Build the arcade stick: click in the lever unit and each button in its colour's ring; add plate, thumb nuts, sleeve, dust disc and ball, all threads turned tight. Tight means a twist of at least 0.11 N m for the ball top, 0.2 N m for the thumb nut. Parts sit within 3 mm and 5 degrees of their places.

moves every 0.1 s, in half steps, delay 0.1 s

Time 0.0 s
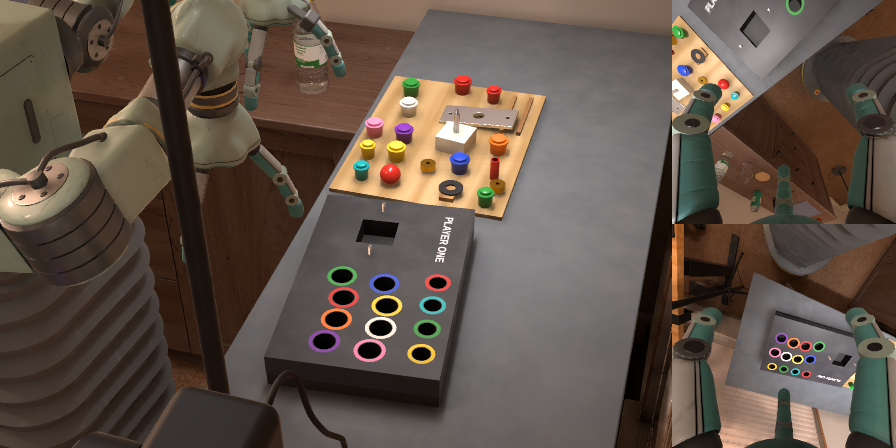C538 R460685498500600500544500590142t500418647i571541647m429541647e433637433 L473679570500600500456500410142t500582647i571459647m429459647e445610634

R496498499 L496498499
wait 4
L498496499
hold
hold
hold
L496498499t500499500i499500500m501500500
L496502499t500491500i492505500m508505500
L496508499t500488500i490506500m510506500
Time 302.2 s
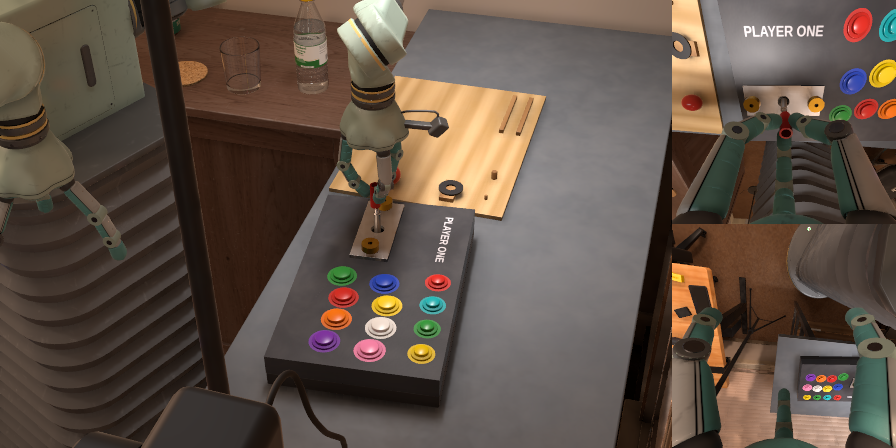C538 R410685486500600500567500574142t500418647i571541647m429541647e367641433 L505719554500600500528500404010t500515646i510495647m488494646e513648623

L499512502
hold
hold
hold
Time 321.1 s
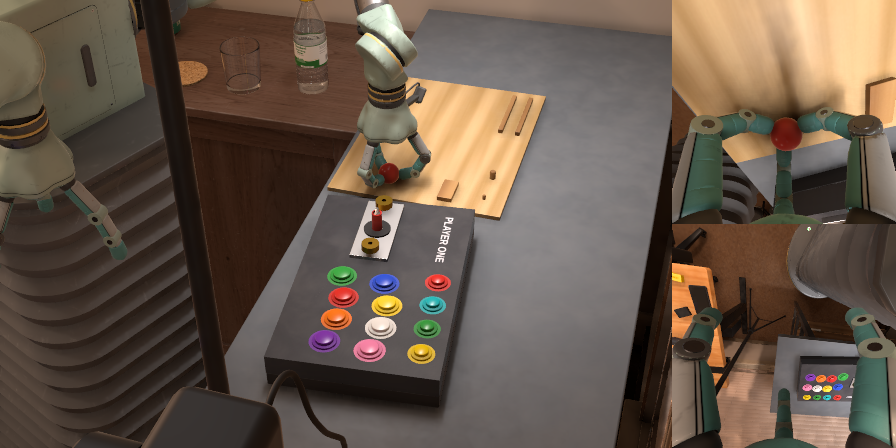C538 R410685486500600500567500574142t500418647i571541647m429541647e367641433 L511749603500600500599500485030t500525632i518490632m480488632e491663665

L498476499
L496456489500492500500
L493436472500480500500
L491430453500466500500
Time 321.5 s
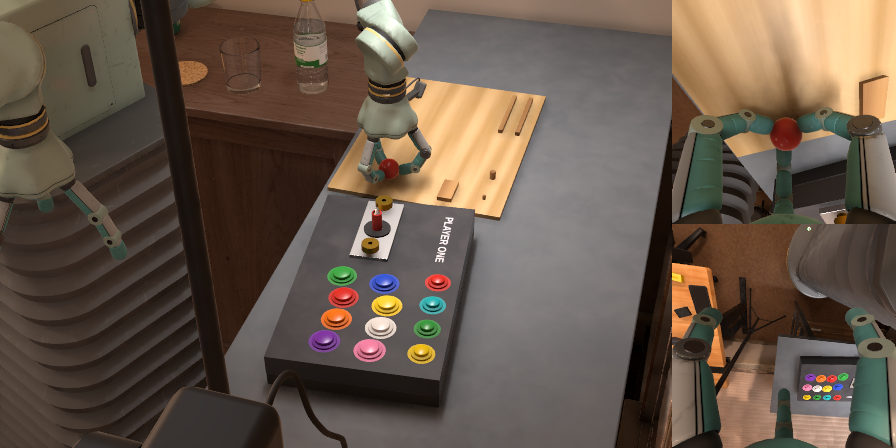C538 R410685486500600500567500574142t500418647i571541647m429541647e367641433 L511746602500600500599500487029t500524632i518490632m480488632e490663665

L491432440500458500500
L490442434500452500500e542484452
Re500498500 L488450433500452500500e544480446
L490456431501450498500
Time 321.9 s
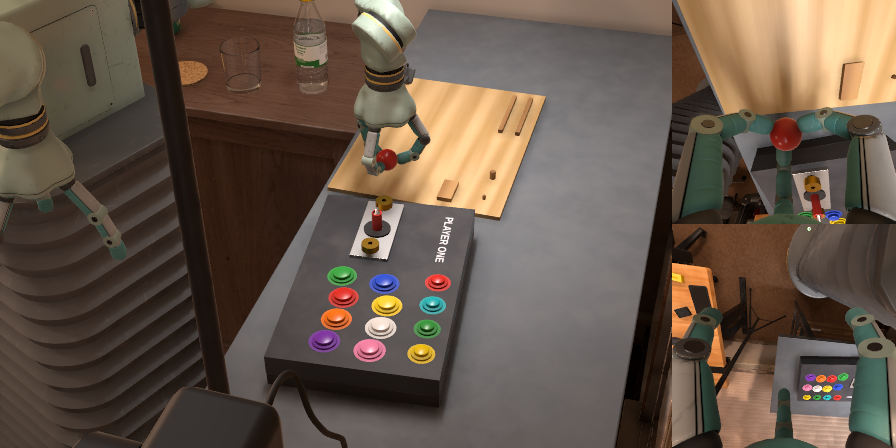C538 R410685486500600500567500574142t500418647i571541647m429541647e367641433 L510737594500600500600500506029t500524632i518489632m480488632e494661661

L488460433500450500500
L488462433500450500500
L488464433500452500500
L490466431500452500500
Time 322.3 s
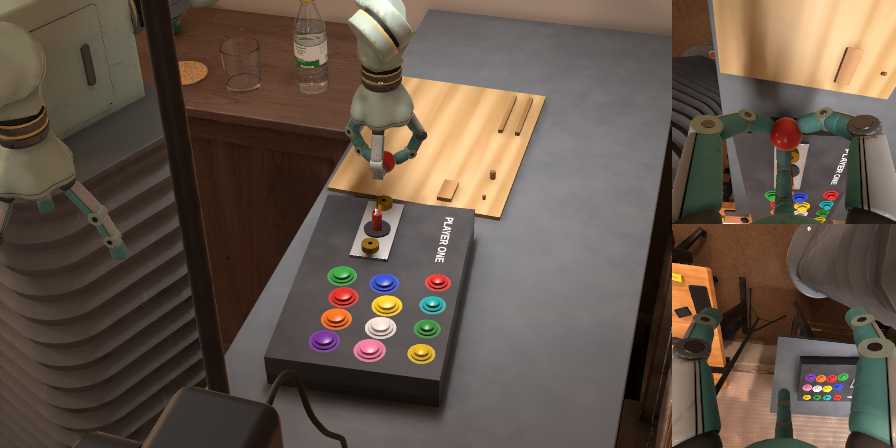C538 R410685486500600500567500574142t500418647i571541647m429541647e367641433 L508730584500600500594500533029t500524632i518489632m480488632e501658653

L490468431500452500500
L490468431500450500500
L490468431500450500500
L490470434500450500500i497503499m505504498e529484429
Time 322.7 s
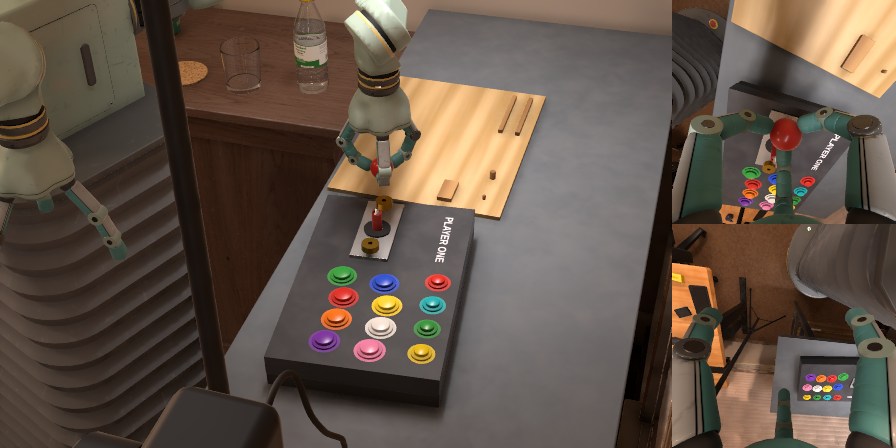C538 R410685486500600500567500574142t500418647i571541647m429541647e367641433 L507725571500600500581500559029t500524632i518489632m480488632e507656643

L490472434500452500500
L490478434500452500500
L490484434500452500500
L491496443500458500500
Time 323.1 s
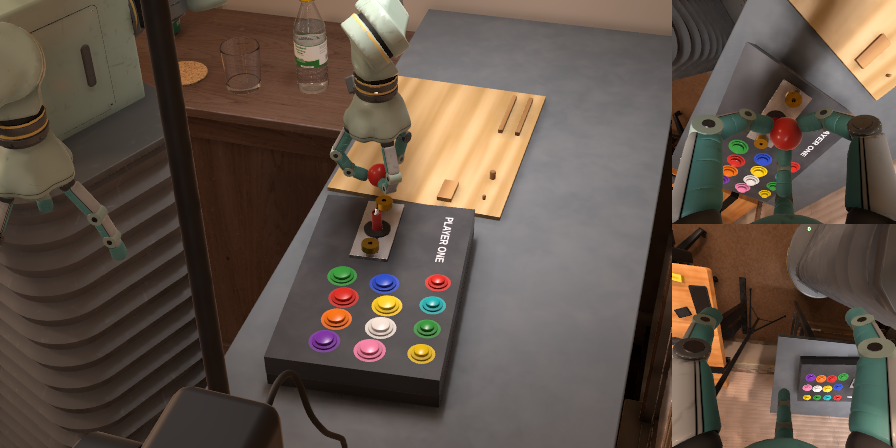C538 R410685486500600500567500574142t500418647i571541647m429541647e367641433 L506721561500600500562500579029t500524632i519490632m480489632e511654632

L492510458500468500500
L494518475
L496522489498492499500
L497516498
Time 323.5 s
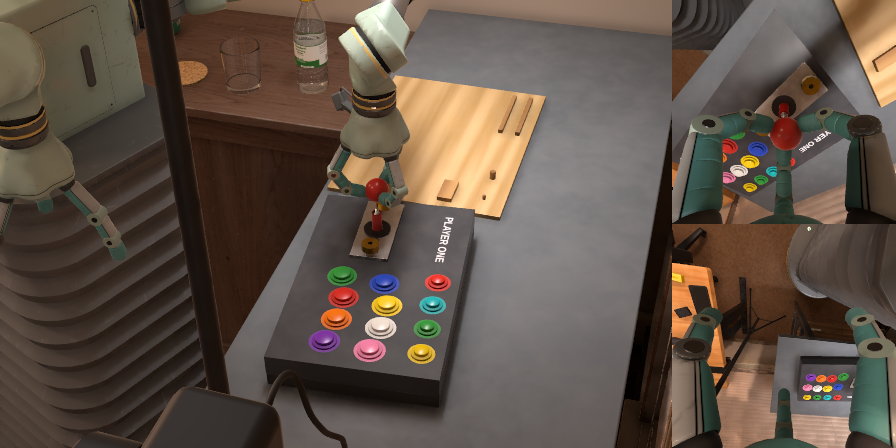C538 R410685486500600500567500574142t500418647i571541647m429541647e367641433 L505722554500600500548500588029t500524632i519490632m480489632e513655624

hold
L497502500
hold
hold
hold
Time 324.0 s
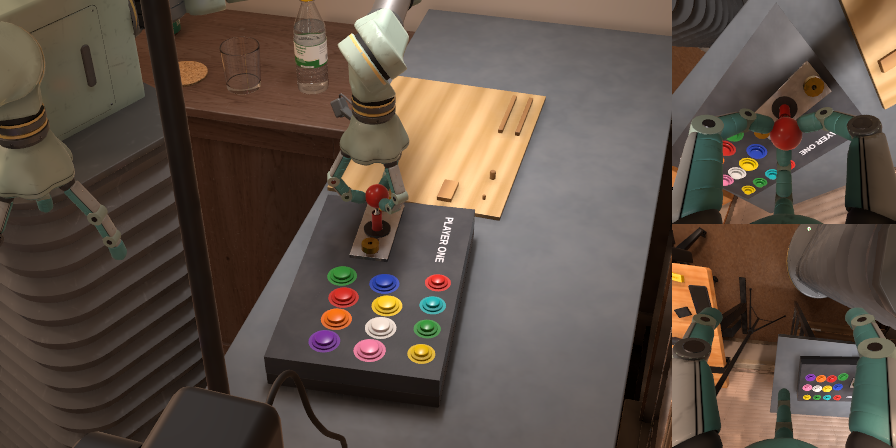C538 R410685486500600500567500574142t500418647i571541647m429541647e367641433 L505725554500600500547500588029t500524632i519490632m480489632e514656623

L497502500
L496506499
L496510499
L496510499
L497508500
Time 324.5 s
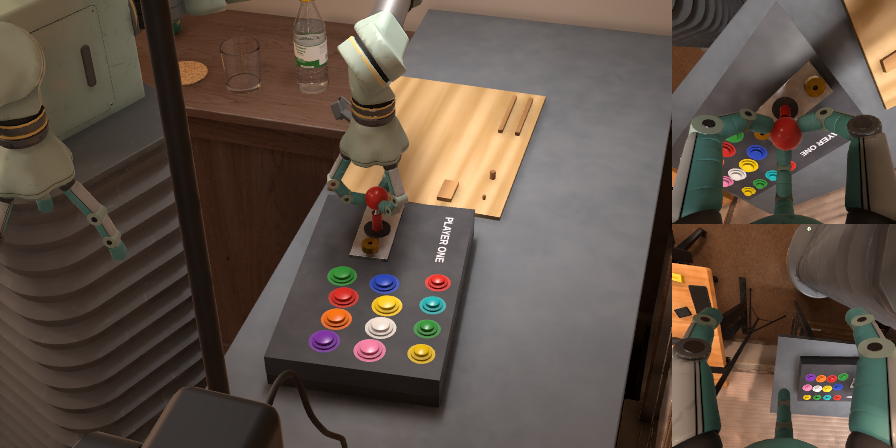C538 R410685486500600500567500574142t500418647i571541647m429541647e367641433 L505725554500600500547500588029t500524632i519490632m480489632e514657623

L497508500
hold
hold
Lt500495498i496502498m504505497
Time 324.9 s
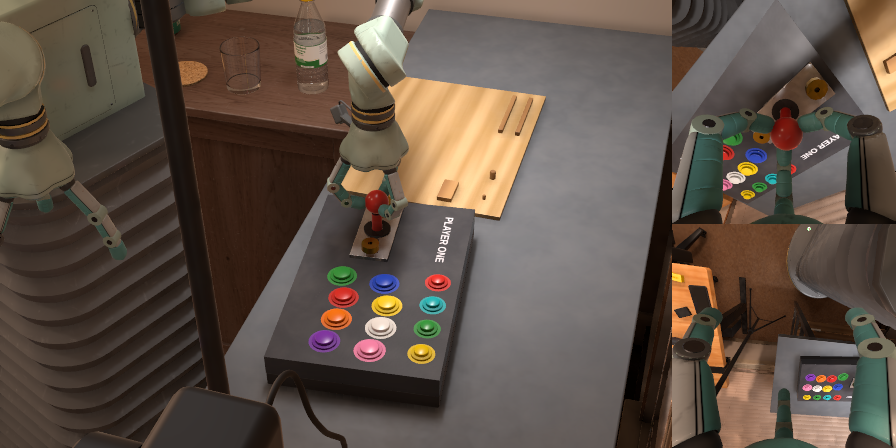C538 R410685486500600500567500574142t500418647i571541647m429541647e367641433 L505727554500600500547500588029t500525632i519490632m481489632e514658623

Li495503497m505505496
Lt500494497i494503496m506505496
Li494503497
L499500502500508500500t500493497i493504497m507506496
L499502502500522500500i493504496
L500504503500554500500t500493497
L500504503500592500500e500484493
